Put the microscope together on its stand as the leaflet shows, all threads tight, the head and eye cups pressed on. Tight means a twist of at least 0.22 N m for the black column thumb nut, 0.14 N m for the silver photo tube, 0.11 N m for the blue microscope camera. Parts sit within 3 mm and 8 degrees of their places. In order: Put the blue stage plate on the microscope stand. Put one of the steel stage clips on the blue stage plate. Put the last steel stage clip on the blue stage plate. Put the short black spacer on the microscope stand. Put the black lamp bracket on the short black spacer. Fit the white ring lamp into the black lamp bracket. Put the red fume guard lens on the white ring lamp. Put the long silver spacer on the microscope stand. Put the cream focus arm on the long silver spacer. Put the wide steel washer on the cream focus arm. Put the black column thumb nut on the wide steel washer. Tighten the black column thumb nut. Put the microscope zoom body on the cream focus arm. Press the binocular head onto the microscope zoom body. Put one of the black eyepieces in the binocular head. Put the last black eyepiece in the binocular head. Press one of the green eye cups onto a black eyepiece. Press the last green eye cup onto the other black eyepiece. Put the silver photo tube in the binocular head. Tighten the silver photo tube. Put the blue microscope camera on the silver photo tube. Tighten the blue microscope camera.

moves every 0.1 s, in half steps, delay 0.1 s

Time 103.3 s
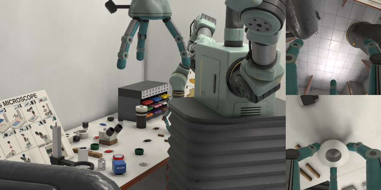C512 R542651777500600500600500501068t500458646i537521646m464521646e569528764 L506533499501600500474500596142t500582647i571459647m429459647e569504501

R492482482499506502500
R479468460499512502500
R463456430499520502500e479458487
R450456407499524502500e477464489
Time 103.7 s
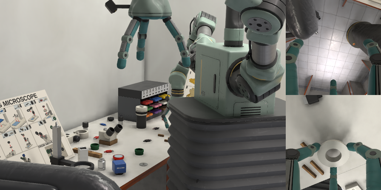C512 R540648773500600500600500496068t500458646i537521646m464521646e569526764 L506533500501600500474500596142t500582647i571459647m429459647e569504501

R443460394497528501500e483478493
R439464388497530501500e492496499
R438468385497532501500
R436472384497532501500
